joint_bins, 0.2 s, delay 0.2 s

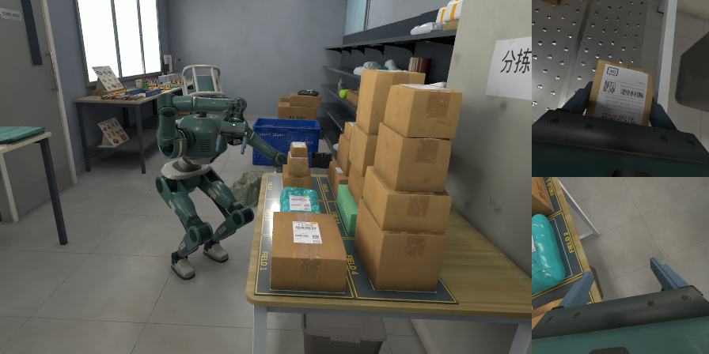R joints 138 23 -114 94 102 -104 118, 472 -181 914, 29 -49 -82, -86 -50 0, 100. L joints 51 34 -120 64 19 -47 134, 448 365 271, 43 38 -82, 67 -75 0, 85. Torso joints 103. Base. Camera 1577 -1100 1307, -65 68 -34, 71 70 3

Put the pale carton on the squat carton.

128 128 128 128 128 128 128 232 152 145 122 149 134 136 102 183 128 128 128 128
